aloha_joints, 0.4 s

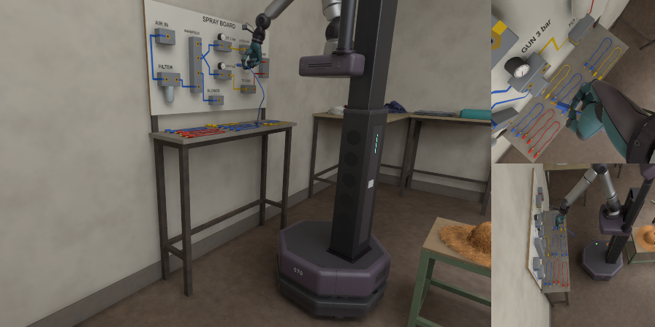R joints 15 26 35 112 -22 30 110, 501 157 1090, 8 69 -72, 33 -70 -63, 0, tips 17 36 107, 20 52 108, 6 45 63, -10 43 56, -22 42 51. Torso joints 812. Base. Camera -670 1207 996, 71 -66 -25, -67 -74 2
[0.263, 0.449, 0.602, 1.961, -0.381, 0.532, 1.924, 0.00, 0.017, 0.036, 0.107, 0.020, 0.052, 0.108, 0.006, 0.045, 0.063, -0.010, 0.043, 0.056, -0.022, 0.042, 0.051, 0.812, 0.000, 0.000, 0.000]

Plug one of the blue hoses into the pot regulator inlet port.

[0.335, 0.415, 0.721, 1.788, -0.086, 0.739, 2.025, 0.00, 0.018, 0.045, 0.102, 0.021, 0.044, 0.103, 0.006, 0.045, 0.063, -0.010, 0.043, 0.056, -0.021, 0.041, 0.052, 0.812, 0.000, 0.000, 0.000]
